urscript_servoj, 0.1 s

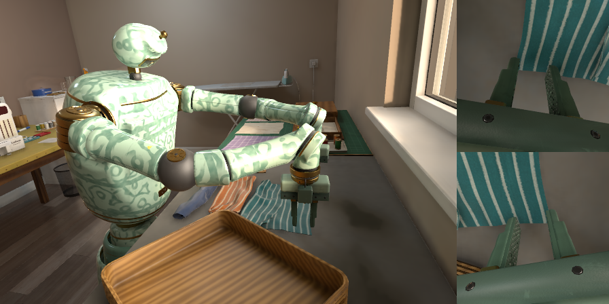R joints 89 14 -68 55 109 -118 -21, 656 -139 31, -3 3 -100, 99 12 -2, 32. L joints 95 12 -79 54 115 -110 -17, 652 103 32, -2 -3 -100, -100 5 2, 32. Torso joints 199. Base. Camera 718 -804 454, -33 89 -33, 94 32 -8
servoj([1.5595, 0.2507, -1.1793, 0.9556, 1.8996, -2.0617, -0.3612]) # right
rq_move(181) # right
servoj([1.6497, 0.2064, -1.3870, 0.9403, 1.9995, -1.9164, -0.2887]) # left
rq_move(181) # left
set_torso([0.199])
set_base([0.000, 0.000, 0.0000])

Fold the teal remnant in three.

servoj([1.5443, 0.2469, -1.1768, 0.9474, 1.8657, -2.0311, -0.3883]) # right
servoj([1.6359, 0.1959, -1.3902, 0.9213, 1.9769, -1.8966, -0.2930]) # left
set_base([0.000, 0.000, -0.0002])
